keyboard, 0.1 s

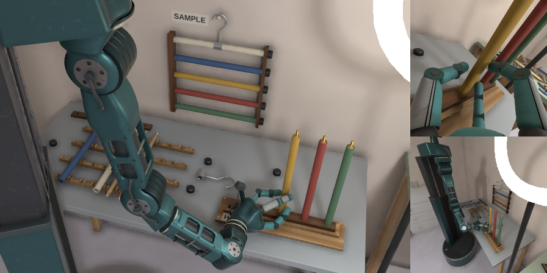R 235 948 856, 87 0 50, 50 1 -87, 41, tips 0 -29 154, 25 14 153, -25 14 153. Base. Camera 1759, 1 64 76, 100 -2 0

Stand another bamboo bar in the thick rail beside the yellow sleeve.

> thumb 0 1 0 middle 2 -1 -1
